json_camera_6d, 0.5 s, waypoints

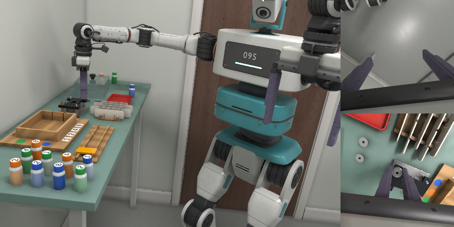R -359 -76 1259, -9 94 34, 20 35 -91, 23. L 276 32 653, -9 94 34, 73 29 -61, 128. Base. Camera 457, 9 -94 -34
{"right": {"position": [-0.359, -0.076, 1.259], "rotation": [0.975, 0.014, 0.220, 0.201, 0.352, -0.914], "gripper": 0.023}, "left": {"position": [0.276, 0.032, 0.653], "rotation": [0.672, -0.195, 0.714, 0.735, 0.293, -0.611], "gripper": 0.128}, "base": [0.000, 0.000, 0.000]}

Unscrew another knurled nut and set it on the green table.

{"right": {"position": [-0.345, -0.103, 1.277], "rotation": [0.857, 0.246, -0.453, -0.508, 0.255, -0.823], "gripper": 0.000}, "left": {"position": [0.276, 0.032, 0.653], "rotation": [0.672, -0.195, 0.714, 0.735, 0.294, -0.611], "gripper": 0.128}, "base": [0.000, 0.000, 0.000]}
